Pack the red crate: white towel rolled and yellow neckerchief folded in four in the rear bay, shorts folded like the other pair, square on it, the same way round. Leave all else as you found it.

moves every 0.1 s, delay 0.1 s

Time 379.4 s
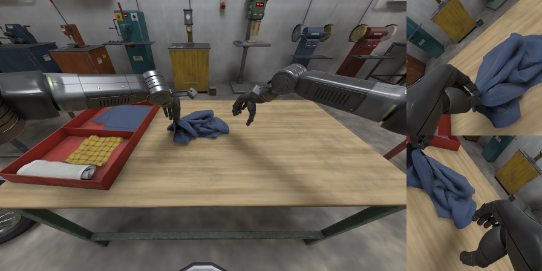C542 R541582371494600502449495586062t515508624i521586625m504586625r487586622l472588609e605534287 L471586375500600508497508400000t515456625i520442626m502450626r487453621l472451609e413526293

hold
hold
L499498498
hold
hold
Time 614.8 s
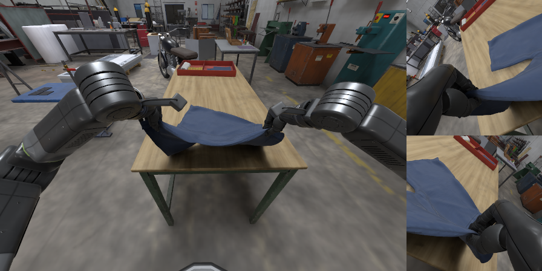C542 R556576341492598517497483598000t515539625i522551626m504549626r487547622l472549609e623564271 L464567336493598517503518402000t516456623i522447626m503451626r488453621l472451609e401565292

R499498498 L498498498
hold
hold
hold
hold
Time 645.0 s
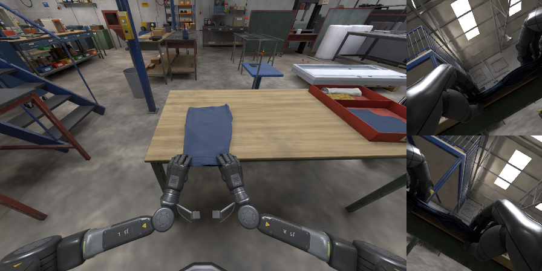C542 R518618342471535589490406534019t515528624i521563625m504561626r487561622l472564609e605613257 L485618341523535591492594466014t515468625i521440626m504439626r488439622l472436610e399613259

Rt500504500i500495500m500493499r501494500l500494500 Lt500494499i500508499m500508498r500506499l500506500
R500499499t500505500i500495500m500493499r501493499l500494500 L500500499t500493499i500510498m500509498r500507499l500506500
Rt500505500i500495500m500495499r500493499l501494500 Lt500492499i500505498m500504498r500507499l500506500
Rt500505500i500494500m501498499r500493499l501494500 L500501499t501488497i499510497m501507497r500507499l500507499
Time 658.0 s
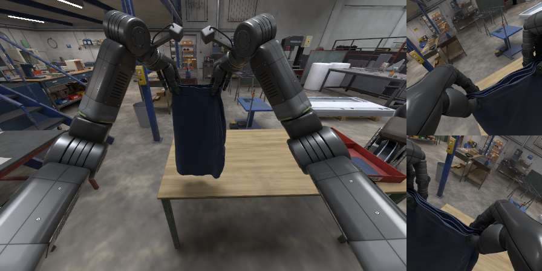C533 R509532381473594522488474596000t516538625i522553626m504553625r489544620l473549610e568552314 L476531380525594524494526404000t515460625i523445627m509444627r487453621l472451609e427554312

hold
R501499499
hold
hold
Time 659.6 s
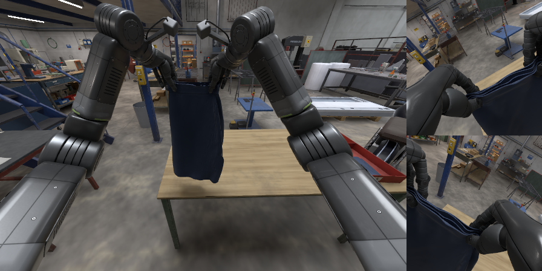C533 R507531379473594522488475596000t516538625i522553626m504553625r489544620l473549610e567549314 L474529379525594523494526404000t515460625i523445627m509444627r487453621l472451609e426553312

B504486500
B505482499
B505478499
B506474499
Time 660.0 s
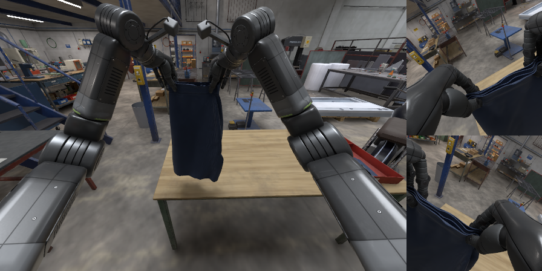C533 R508531380474594522488475596000t516538625i522553626m504553625r489544620l473549610e567549314 L475529379525594523494526404000t515460625i523445627m509444627r487453621l472451609e425553311

B507469499
B508465499
B509462499
B511458499
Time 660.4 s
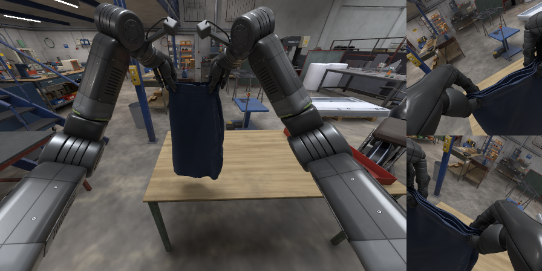C533 R507531379474594522488475596000t516538625i522553626m504553625r489544620l473549610e568549314 L474529379525594523494526404000t515460625i523445627m509444627r487453621l472451609e426553312

B511455499
B512451499
B512448499
B513446498
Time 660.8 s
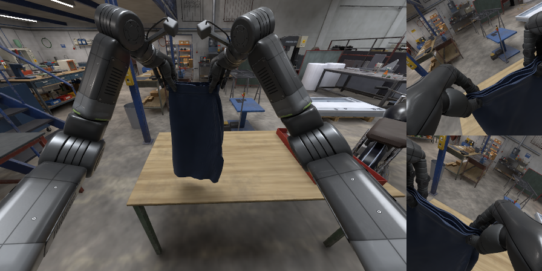C533 R507531379474594522488475596000t516538625i522553626m504553625r489544620l473549610e565549314 L474530379525594523494526404000t515460625i523445627m509444627r487453621l472451609e423553311

B514442498
B514440498
B515437498
B515436498
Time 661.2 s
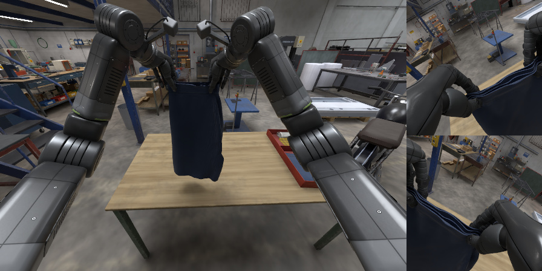C533 R507531379474594522488475596000t516538625i522553626m504553625r489544620l473549610e564549314 L474530379525594523494526404000t515460625i523445627m509444627r487453621l472451609e423553311

B516434498
B516433499
B517431498
B516431498
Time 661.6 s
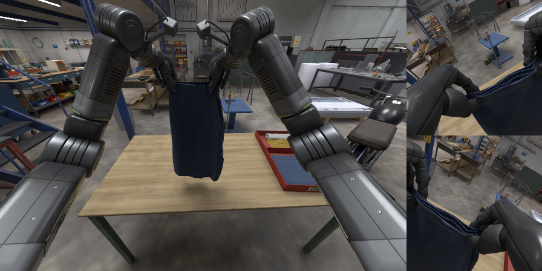C533 R507531379474594522488475596000t516538625i522553626m504553625r489544620l473549610e564549313 L474529379525594523494526404000t515460625i523445627m509444627r487453621l472451609e422553311

B516430498
B517429498
B517429498
B517429498
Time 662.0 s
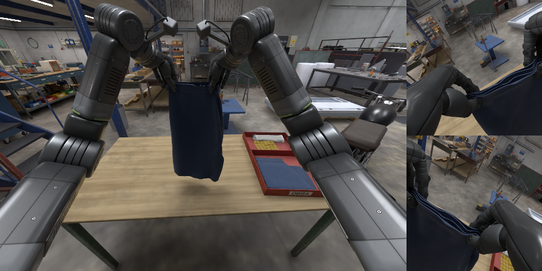C533 R507531379473594522488475596000t516538625i522553626m504553625r489544620l473549610e563549313 L474529379525594523494526404000t515460625i523445627m509444627r487453621l472451609e422553311

B517429498
B517430498
B517431498
B516433498
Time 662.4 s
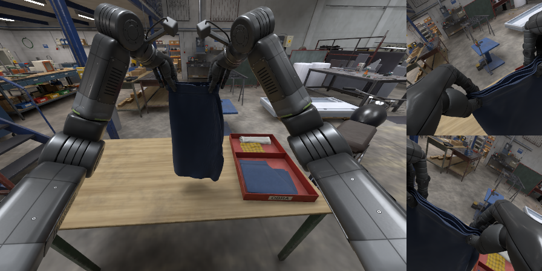C533 R507531379473594522488475596000t516538625i522553626m504553625r489544620l473549610e567549314 L474529379525594523494526404000t515460625i523445627m509444627r487453621l472451609e425553312

B515435498
B515435499
B515438499
B514441498
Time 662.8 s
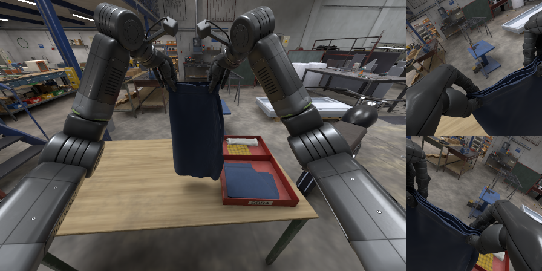C533 R507531379473594522488475596000t516538625i522553626m504553625r489544620l473549610e564549313 L474529379525594523494526404000t515460625i523445627m509444627r487453621l472451609e422553311

B514443498
B513445499
B512449499
B511452498
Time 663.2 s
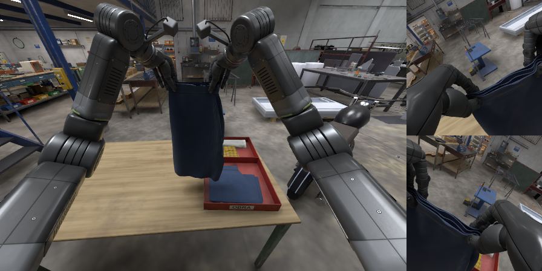C533 R507531379473594522488475596000t516538625i522553626m504553625r489544620l473549610e564549313 L474530379525594523494526403000t516460625i523445627m509444627r487453621l472451609e422553311

B511455498
B510459499
B509462499
B508466499
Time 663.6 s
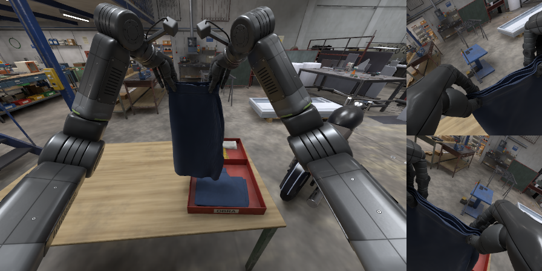C533 R507531379473594522488475596000t516538625i522553626m504553625r489544620l473549610e565549314 L474529379525594523494526404000t516460625i523445627m509444627r487453621l472451609e423553311

B507470499
B506474500
B505478500
B505483500
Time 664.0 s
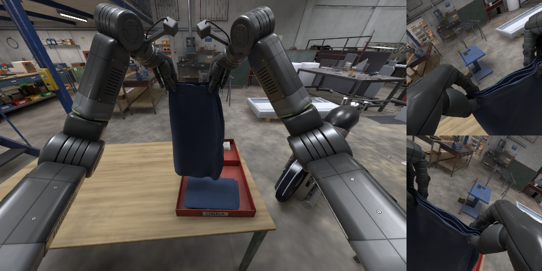C533 R507531379473594522488475596000t516538625i522553626m504553625r489544620l473549610e565549314 L474529378525594523494526403000t516460625i523445627m509444627r487453621l472451609e424553311

B504487499
B502492499
hold
hold
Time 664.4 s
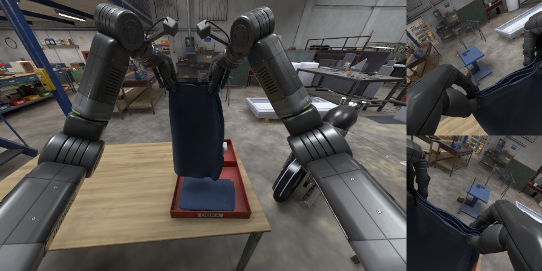C533 R507531379473594522488475596000t516538625i522553626m504553625r489544620l473549610e566549314 L474530379525594523494526403000t516460625i523445627m509444627r487453621l472451609e425553311

hold
hold
hold
hold
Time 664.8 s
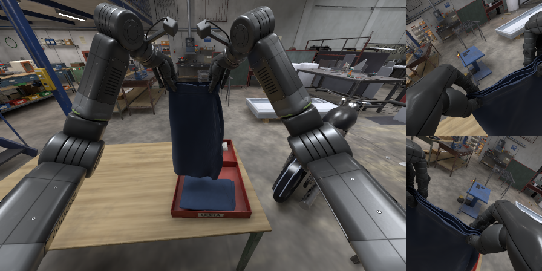C533 R507530379473594522488474596000t516538625i522553626m504553625r489544620l473549610e568549314 L474529379525594524494526404000t516460625i523445627m509444627r487453621l472451609e426553312

hold
hold
hold
hold
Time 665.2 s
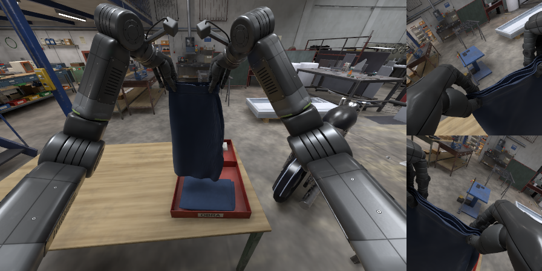C533 R507531379473594522488475596000t516538625i522553626m504553625r489544620l473549610e567549314 L474529379525594523494526404000t515460625i523445627m509444627r487453621l472451609e425553312

hold
hold
R501499499
hold
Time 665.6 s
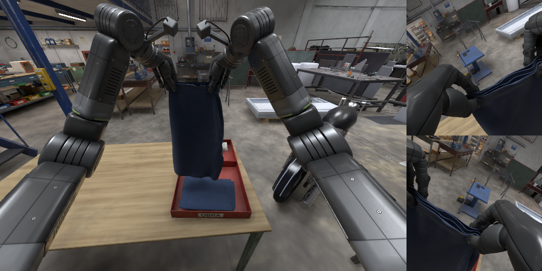C533 R507531379473594522488475596000t516538625i522553626m504553625r489544620l473549610e567549314 L474529379525594523494526404000t516460625i523445627m509444627r487453621l472451609e425553312

hold
hold
hold
hold
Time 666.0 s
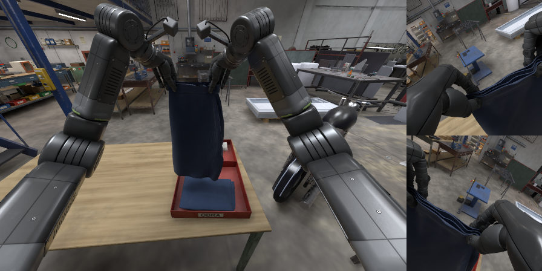C533 R507531379473594522488475596000t516538625i522553626m504553625r489544620l473549610e567549314 L474529379525594523494526404000t516460625i523445627m509444627r487453621l472451609e425553312

hold
hold
hold
hold
hold
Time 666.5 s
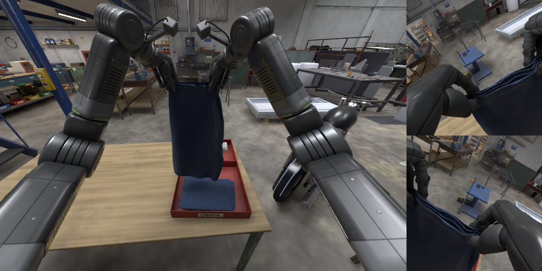C533 R507531379473594522488475596000t516538625i522553626m504553625r489544620l473549610e567549314 L474529379525594523494526404000t516460625i523445627m509444627r487453621l472451609e425553312

hold
hold
hold
hold
hold
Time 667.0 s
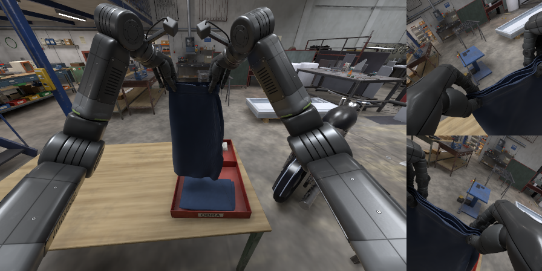C533 R507531379473594522488475596000t516538625i522553626m504553625r489544620l473549610e567549314 L474529379525594523494526404000t516460625i523445627m509444627r487453621l472451609e425553312

hold
hold
R503502508505501500500 L503504509504501500500
R506506517509502500500 L506508520509502500500
R507510524511502500500 L508512526511502500500
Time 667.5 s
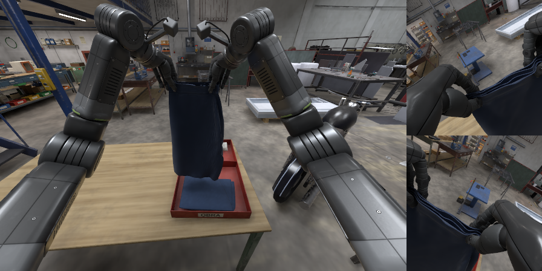C533 R507531380473594522488474596000t516538625i522553626m504553625r489544620l473549610e567550314 L474529379525594524494526404000t515460625i523445627m509444627r487453621l472451609e426554312

R507509524511502500500 L507511526511502500500
R507509523511502500500 L507511525511502500500
R507508522511502500500 L506510524511502500500
R505508521510502500500 L504510522510501500500
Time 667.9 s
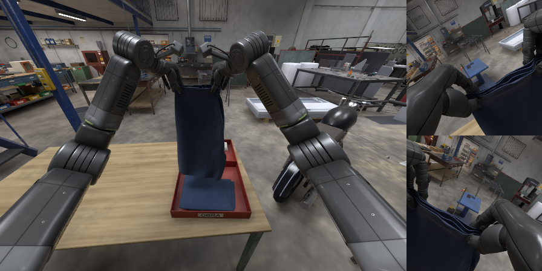C533 R510535390474590536491460591000t516538625i522553626m504553625r489544620l473549610e570556314 L477534390526590536491539409000t516460625i523445627m509444627r487453621l472451609e426560312

R502509519510501500500 L502510520509501500500
R500509519509500500500 L501510519509500500500
R500510518509500500500 L500509518509500499500
R501509518509500500500 L500509518509500499500
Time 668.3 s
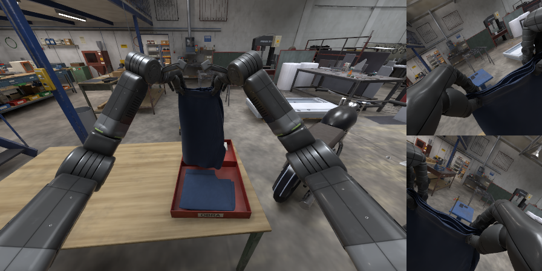C533 R511539401475583550492447585000t516538625i522553627m504553626r489544620l473549610e571562314 L478539401526583549490552415000t516460625i523444627m509444627r487453621l472451609e427566312

R501509517508500500500 L500509517508500500500
R501507510505500500500 L501507510506500500500
R500505502 L500505503
R500503498 L500503498
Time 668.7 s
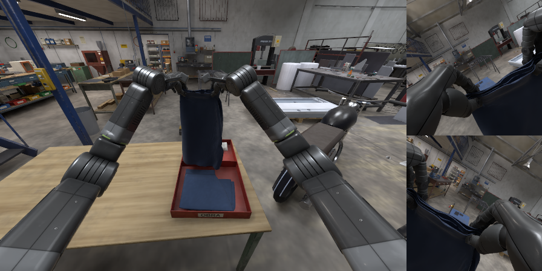C533 R511543408475578558492439579000t516538625i522553627m504553626r489544620l473549610e570566314 L479543408527578557490561421000t516460625i523444627m509444627r487453621l472451609e428570311

R500503498 L500503497
R500504498 L500504498
R500504498 L500505498
R500507495499500500500 L500507495498500500500
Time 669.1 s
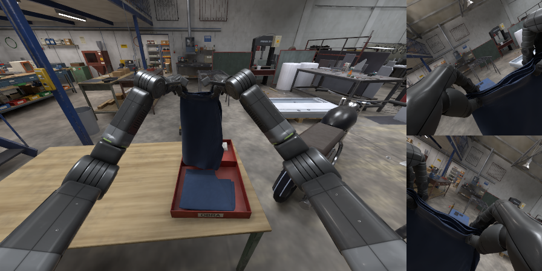C533 R511545408475578558492439579000t516538625i522553627m504553626r489544620l473549610e571568314 L479545409527577558490562422000t516460625i523444627m509444627r487453621l472451609e428572311

R501509491498500500500 L500509491497500500500
R501511488497500500500 L500511488497500500500
R501511487496500500500 L499512487496500500500
R500510486495500500500e506503498 L500510486495500500500
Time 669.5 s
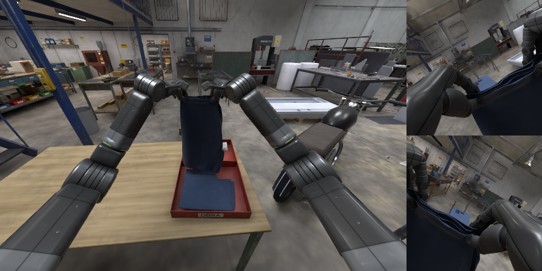C533 R511550406475579556492441580000t516538625i522553627m504553626r489544620l473549610e572571313 L479550406527579555490559420000t516460625i523444627m509444627r487453621l472451609e426575310

R500508484495500500500 L500508484495500501500
R500507483494500500500 L500507483495500501500
R500507483494500500500 L499507483494500500500
R500506483494500500500 L499506483494500500500
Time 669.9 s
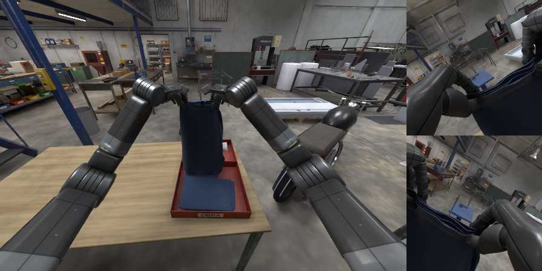C533 R511554400475583550493447584000t516538625i522553627m504553626r489544620l473549610e574573312 L478554400526583550490554416000t516460625i523444627m509444627r487453621l472451609e424578309

R500507483494500500500 L500507483494501500500
R500505482494500500500 L500506482494501500500
R500504481494500500500 L500505481493500500500e494499499
R500503481494500500500 L500503481494500500500
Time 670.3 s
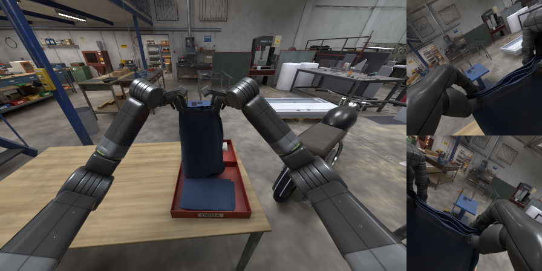C533 R511558393475587543493454589000t516538625i522553626m504553626r489544620l473549610e576574312 L478558394527587542490546412000t516460625i523444627m509444627r487453621l472451609e423580308

R500504481494500500500 L499503481494500501500
R500504481494500500500 L500503481494500500500
R500504481493499500500 L500503481493500500500
R500504481493500500500 L500504481493500500500
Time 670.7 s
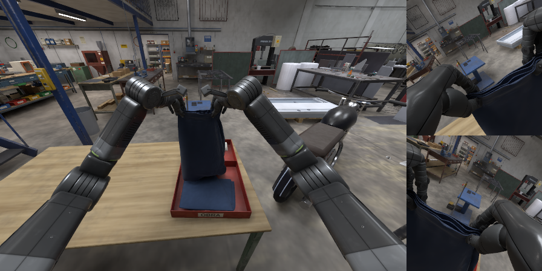C533 R511559387475590537493460592000t516538625i522553626m504553626r489544620l473549610e577575311 L478559387526590536490540409000t516460625i522444627m509444627r487453621l472451609e420579308

R500503482494500500500 L499503483494500501500
R500501488 L499502488
hold
hold
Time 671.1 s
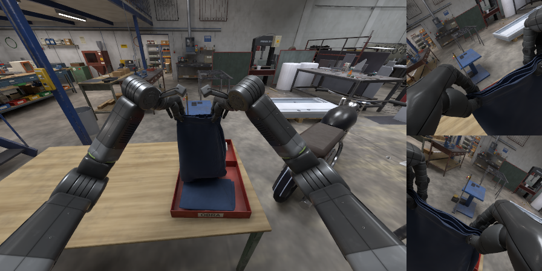C533 R511561379475592529493469595000t516538625i522553626m504553625r489544620l473549610e577575311 L478561380526592528490532406000t516460625i522445627m509444627r487453621l472451609e419580307

hold
hold
hold
L501498498
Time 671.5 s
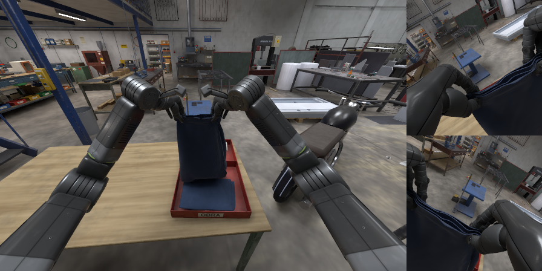C533 R511561379475593529493469595000t516538625i522553626m504553625r489544620l473549610e577575311 L478561380526592528490531406000t516460625i522445627m509444627r487453621l472451609e419580307

hold
L501498498
hold
L500498498
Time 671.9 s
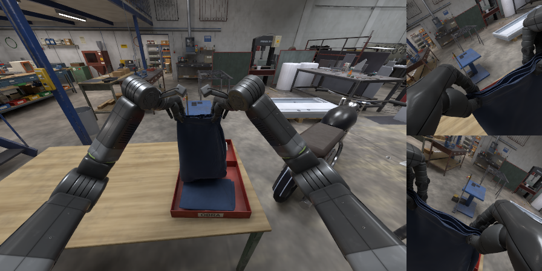C533 R511561379475593529493469595000t516538625i522553626m504553625r489544620l473549610e577575311 L478561380526592528490531406000t516460625i522445627m509444627r487453621l472451609e420580307

hold
hold
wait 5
R501499492498500500500 L501499493497501500500
R501499487496500500500 L501498487496501500500
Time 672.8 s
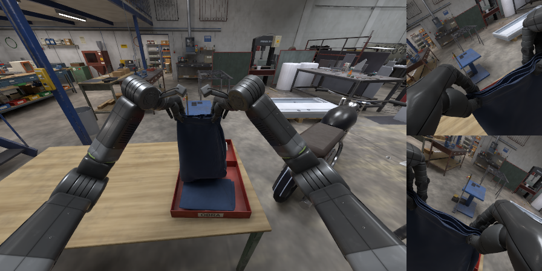C533 R511561379475593529493469595000t516538625i522553626m504553625r489544620l473549610e577575311 L478561380526592528490531406000t516460625i522445627m509444627r487453621l472451609e419580307

R501498484495500501500e503496500 L501497483495500500500
R501498483495500500500 L501498483495500500500
R501498483495500500500 L501498483495500500500
R501498485495500500500 L501498485495500500500
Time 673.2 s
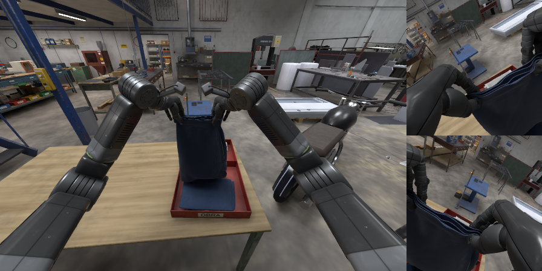C533 R511561374475594523493474596000t516538625i522553626m504553625r489544620l473549610e578574311 L479561374526594522490525404000t515460625i522445627m509444627r487453621l472451609e419579307

R502498490 L501498490
hold
hold
hold
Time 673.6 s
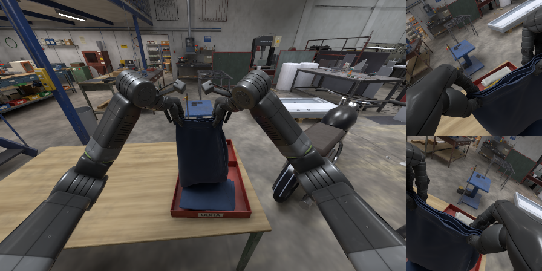C533 R512561370475595519493479597000t516538625i522553626m504553625r489544620l473549610e579574311 L479561370526595518490521403000t515460625i522445627m509444627r487453621l472451609e420579308

hold
hold
R499499499
hold
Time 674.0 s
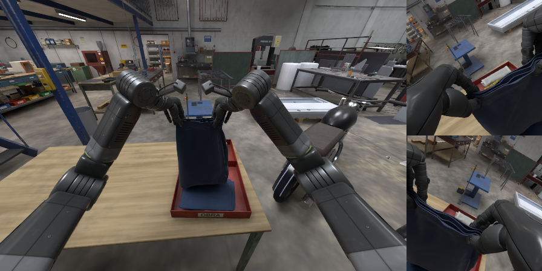C533 R512561370475595519493479597000t516538625i522553626m504553625r489544620l473549610e579574311 L479561370526595518490521403000t515460625i522445627m509444627r487453621l472451609e420578308

hold
hold
hold
hold
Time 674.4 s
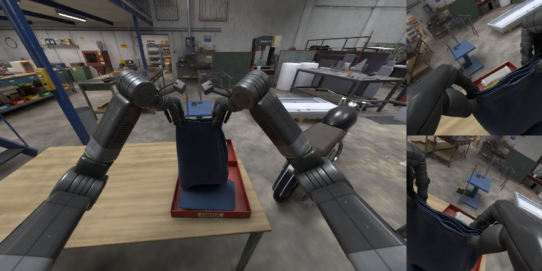C533 R511561370475595519493479597000t516538625i522553626m504553625r489544620l473549610e579574311 L479561370526595518490521403000t515460625i522445627m509444627r487453621l472451609e420578308

hold
hold
hold
hold
hold
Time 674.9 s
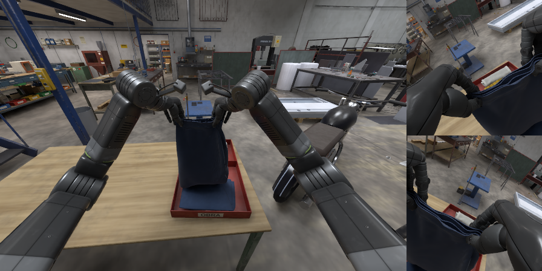C533 R511561370475595519493479597000t516538625i522553626m504553625r489544620l473549610e578574311 L479561370526595518490521403000t515460625i522445627m509444627r487453621l472451609e420579308

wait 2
R500508493498500500500 L500509493498500500500
R501518487496500500500 L500519487496500500500
R501525484495500500500 L500525484495500500500
R501524483495500500500 L501524483495500500500
